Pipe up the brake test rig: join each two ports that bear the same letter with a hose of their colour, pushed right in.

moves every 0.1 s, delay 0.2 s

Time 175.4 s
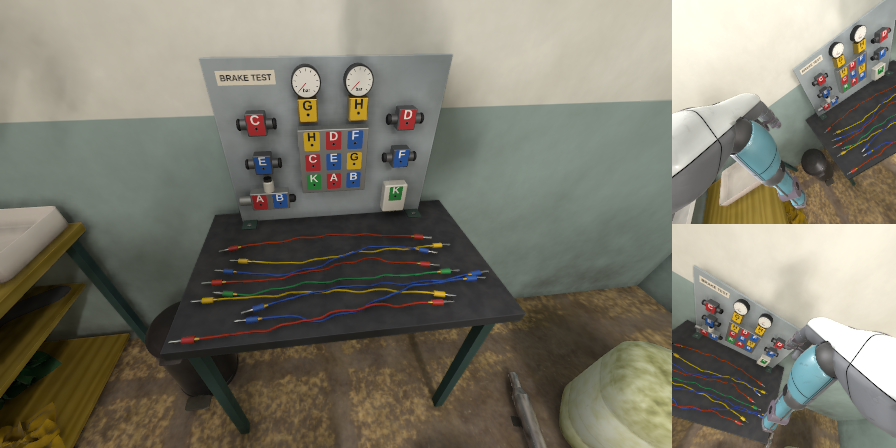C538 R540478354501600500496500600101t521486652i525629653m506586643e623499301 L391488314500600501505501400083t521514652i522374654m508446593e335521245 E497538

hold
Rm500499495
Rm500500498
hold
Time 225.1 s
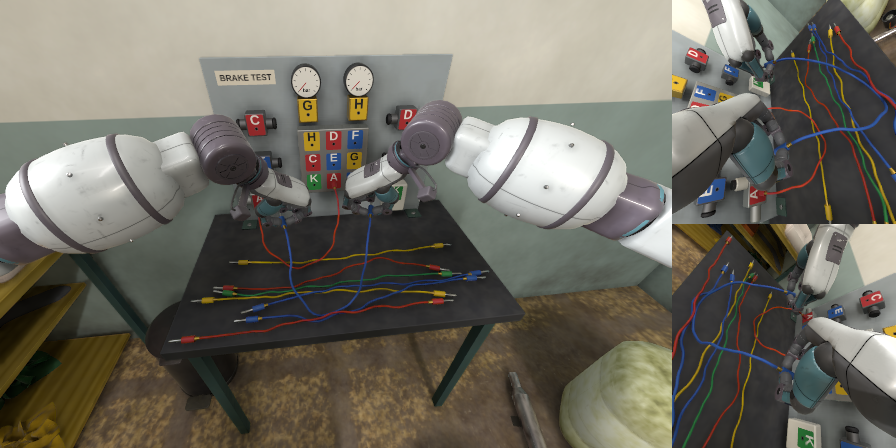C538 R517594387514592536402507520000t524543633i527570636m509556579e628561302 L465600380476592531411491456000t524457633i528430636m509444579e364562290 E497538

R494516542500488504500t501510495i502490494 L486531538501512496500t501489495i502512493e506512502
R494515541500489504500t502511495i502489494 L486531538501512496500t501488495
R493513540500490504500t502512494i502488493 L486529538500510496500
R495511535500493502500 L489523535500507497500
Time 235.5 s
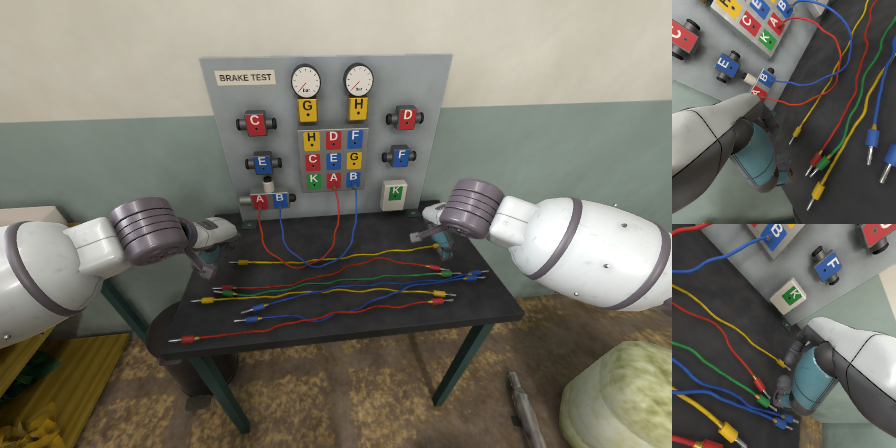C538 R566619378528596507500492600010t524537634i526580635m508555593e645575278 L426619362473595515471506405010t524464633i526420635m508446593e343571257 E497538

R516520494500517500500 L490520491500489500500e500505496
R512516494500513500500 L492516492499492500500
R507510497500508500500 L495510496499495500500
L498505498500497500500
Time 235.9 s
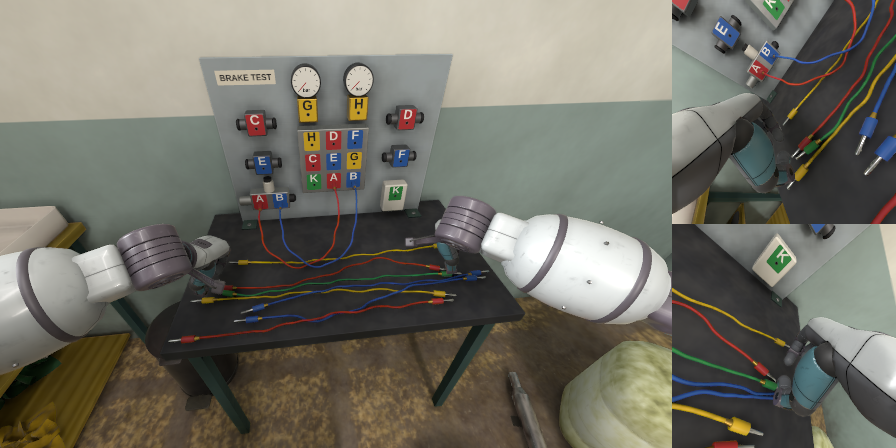C538 R573628375527596500524493597010t524537634i526580635m508555593e644579277 L422628358472596510487506401010t524464633i526420635m508446593e343573255 E497538

R501501500
L500500499500500500500
hold
R499500500 L500500500
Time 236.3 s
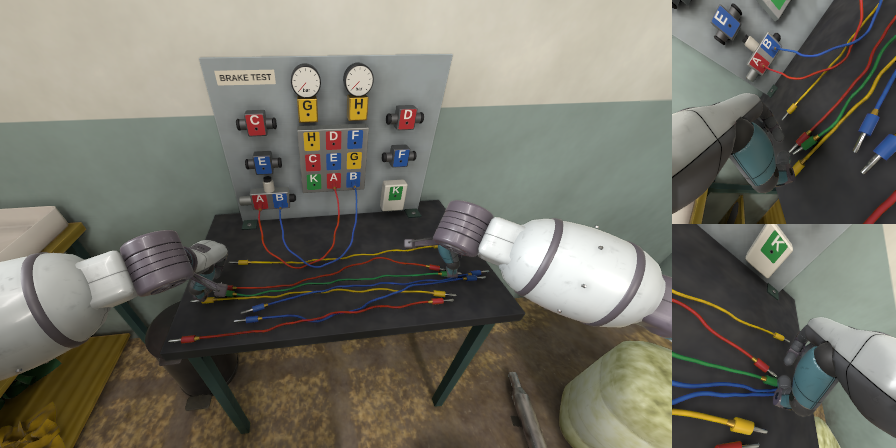C538 R574629375527596499527493596010t524537634i526580635m508555593e644580277 L421629357472596509489507401010t524464633i526420635m508446593e343574254 E497538

R495502502499500504500e500498501
R490504503498500509500
R486505505497500514500
R482507505497500517500
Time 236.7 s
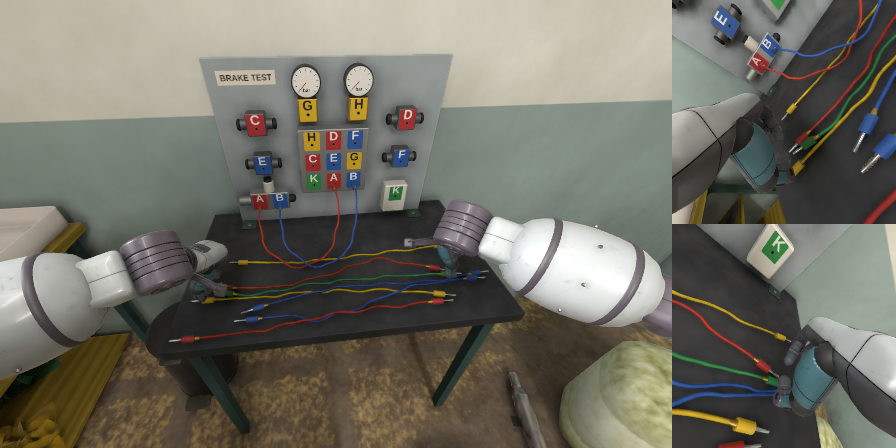C538 R572630375522598498527496596010t524537634i526580635m508555593e644579277 L421629357472596509489506401010t524464633i526420635m508446593e343574255 E497538

R483509505498501517500
R487512504498501514500
R493513504499500508500
R498512505
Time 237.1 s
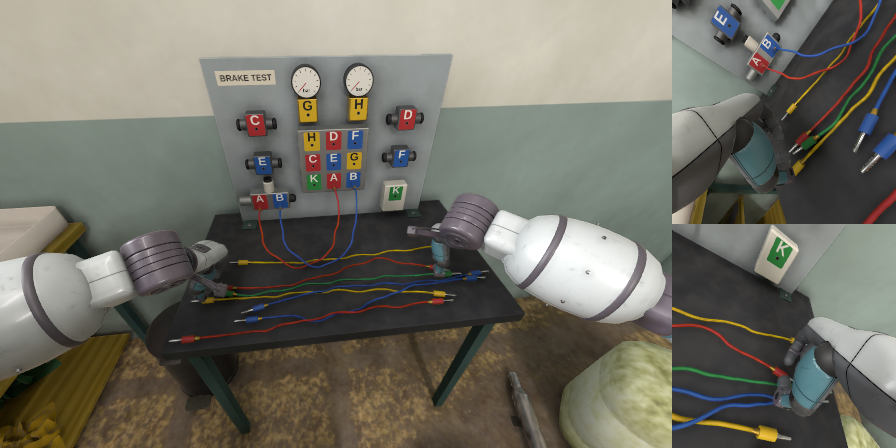C538 R564633377500600494527506596010t524537634i526580635m508555593e644582276 L421629357472596509489506401010t524464633i526420635m508446593e343574255 E497538

R502508507500500501500
R503503510
R504501511502500500500
R503501509504500499500e501498501
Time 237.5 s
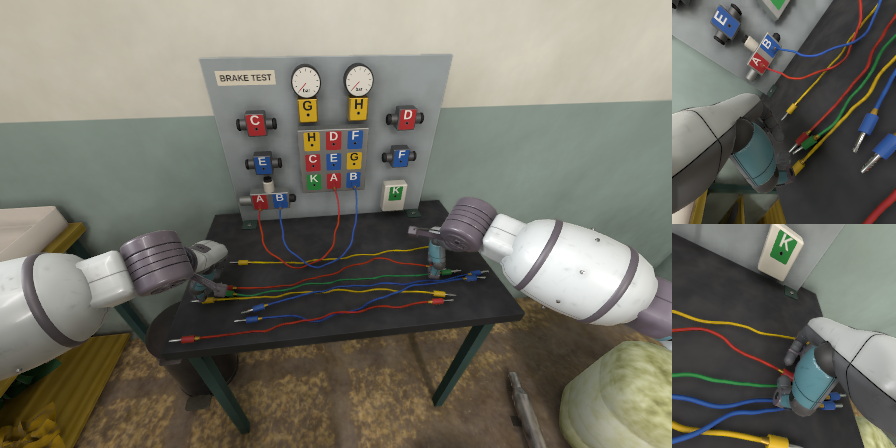C538 R564637380497600493527507596010t524537634i526580635m508555593e643584276 L421629357472596509489506401010t524464633i526420635m508446593e343574255 E497538

R503502504506500498500t500501499
R503502500509500497500
R501503496508500498500
R500504495506500499500
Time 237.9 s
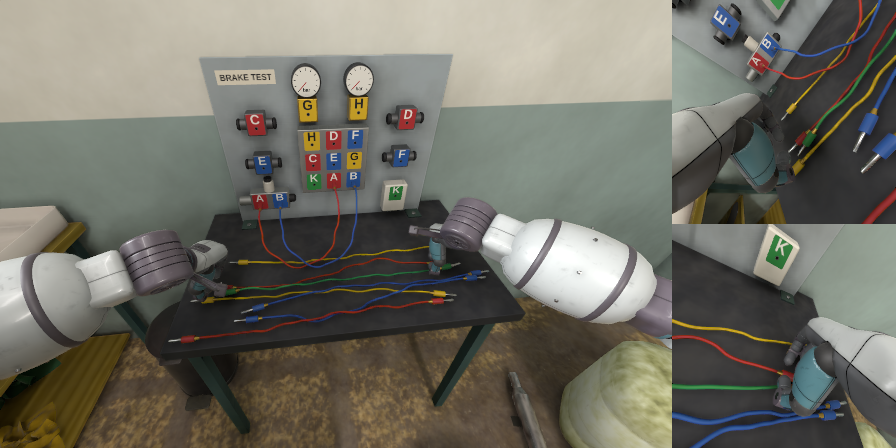C538 R565636382499600501527499596010t524537633i526580635m508555593e644583275 L421629357472596509489506401010t524464633i526420635m508446593e343574255 E497538

Rt499499501
R500503498
Rt499497502
Rt499496503
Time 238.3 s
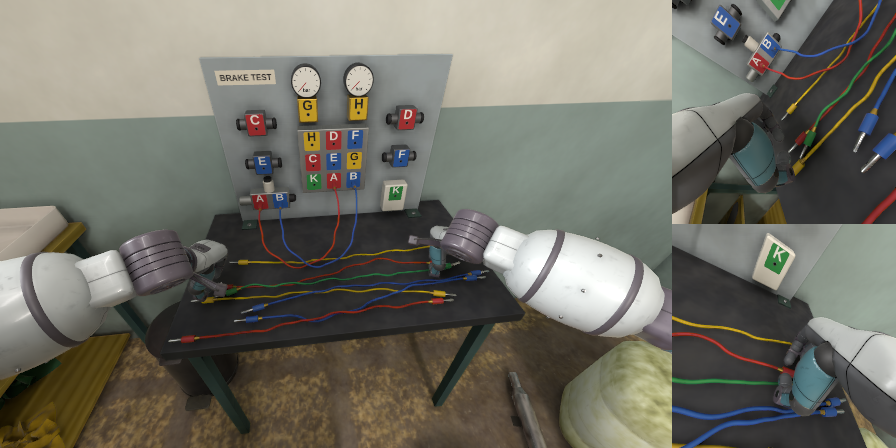C538 R565637381500600506527494596007t525540631i526580635m508555593e645584274 L421629357472596509489506401010t524464633i526420635m508446593e343574255 E497538

Rt498496503
Rt498495503
hold
Rt498494503
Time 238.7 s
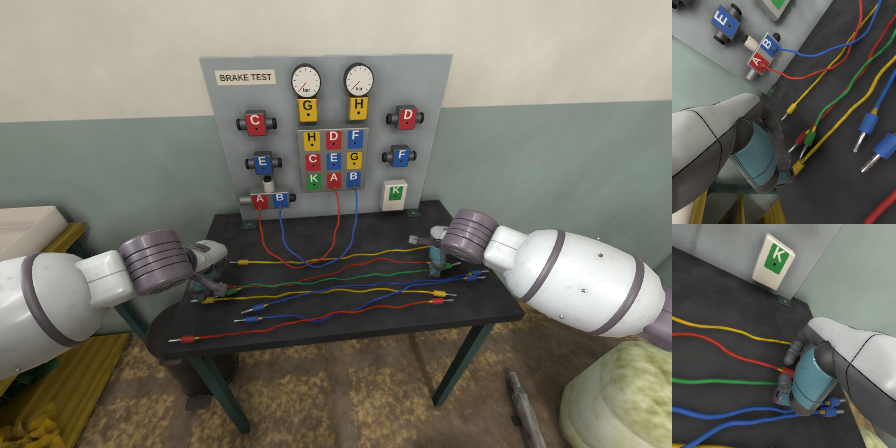C538 R565636381500600506527494596008t524539632i526580635m508555593e645584274 L421629357472596509489506401010t524464633i526420635m508446593e343574255 E497538

hold
Rt499494503
Rt499494503
Rt499494503
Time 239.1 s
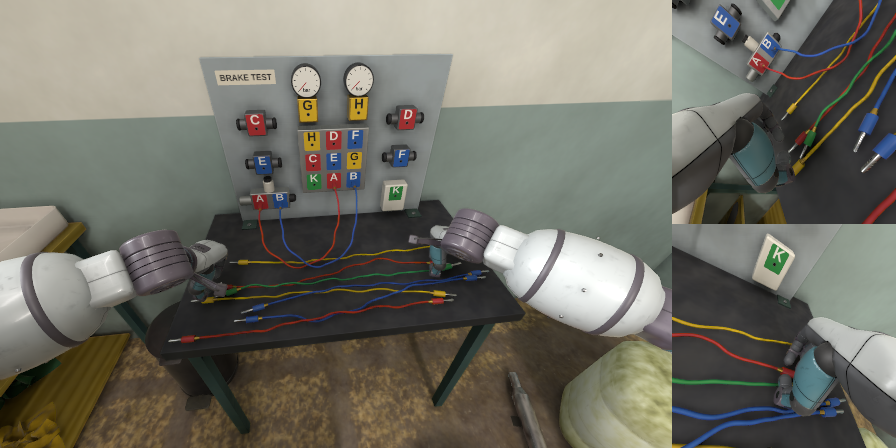C538 R565636381500600506527494596009t524538633i526580635m508555593e645584274 L421629357472596509489506401010t524464633i526420635m508446593e343574255 E497538

Rt499494503
Rt499494503
Rt499494503
R502500498
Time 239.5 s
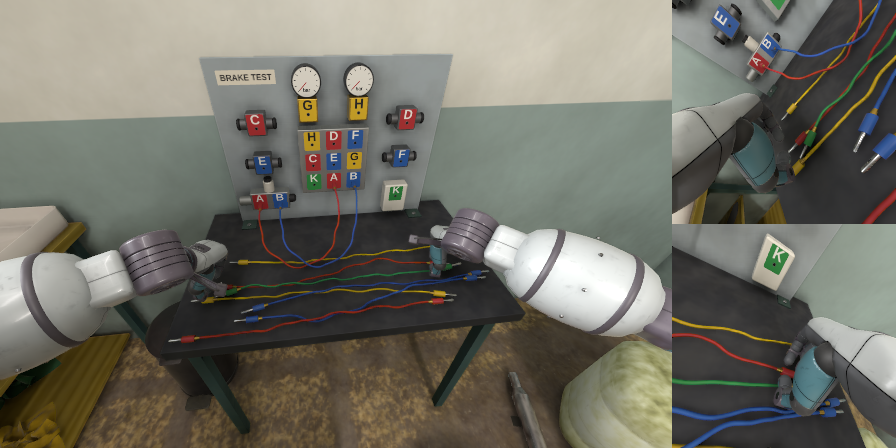C538 R565636381500600506527494596010t524537633i526580635m508555593e645584274 L421629357472596509489506401010t524464633i526420635m508446593e343574255 E497538

R504491498
R508485499500498499500
R511482499500494499500t501500500
R514486499500491500500t501504498
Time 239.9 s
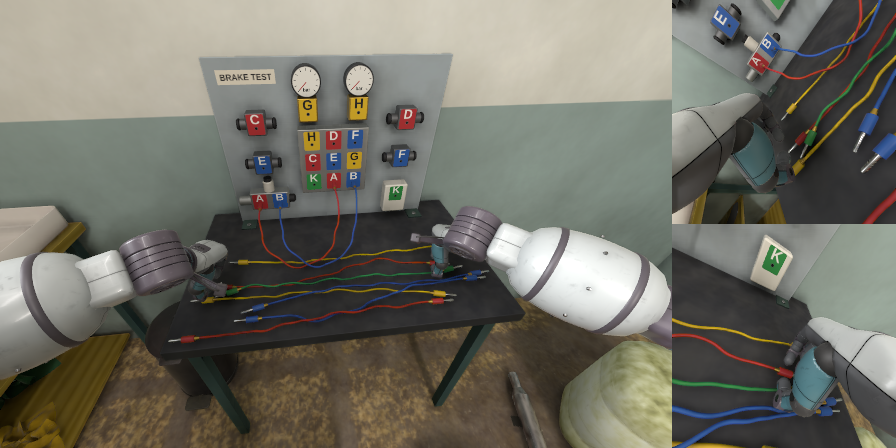C538 R566633381500600506526494596015t523532636i526580635m508555593e646582273 L421629357472596509489506401010t524464633i526420635m508446593e343574254 E497538

R515491499500489501500
R515496500500489501500
R512498500500490500500t500502499
R507499500501494500500
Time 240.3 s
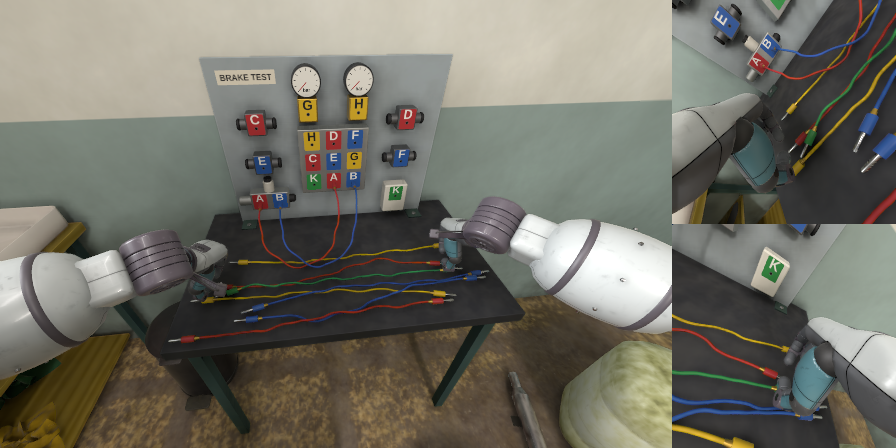C538 R572629381500600506512494599011t524536634i526580635m508555593e651577268 L421629357472596509489506401010t524464633i526420635m508446593e343574255 E497538

hold
hold
R498500500499500500500
R490504501495500501500e493501511
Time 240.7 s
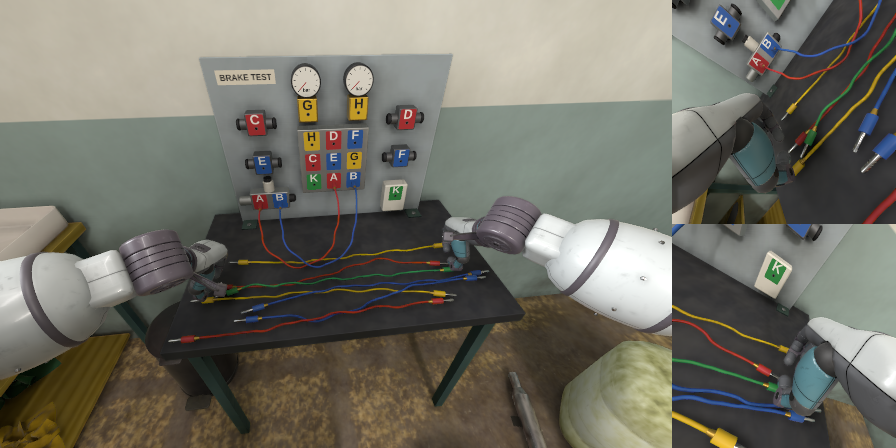C538 R574629381500600507507493599010t524537633i526580635m508555593e653575266 L421629357472596509489506401010t524464633i526420635m508446593e343574254 E497538

R480509502491500501500e486505521
R477514503490500501500
R481518502492500501500
R490514504496501501500
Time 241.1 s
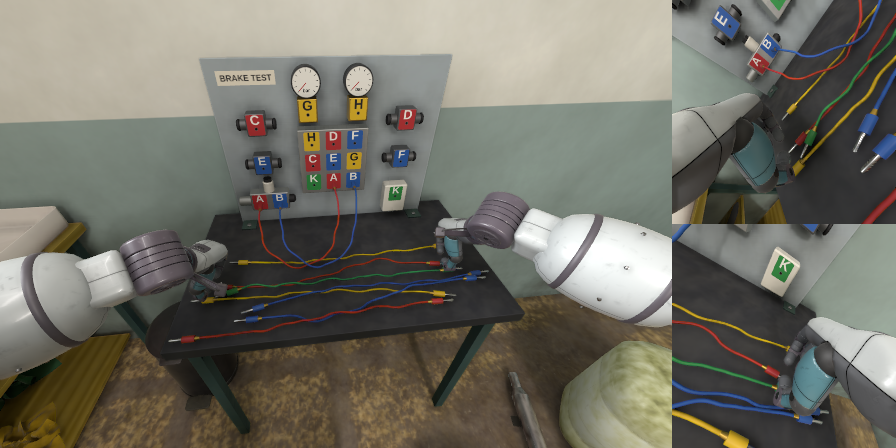C538 R568632381498600497507503600010t524537633i526580635m508555593e649577272 L421629357472596509489506401010t524464633i526420635m508446593e343574255 E498538

R497510506
R500505508501500500500
R501503508503500499500
R501502505506500499500
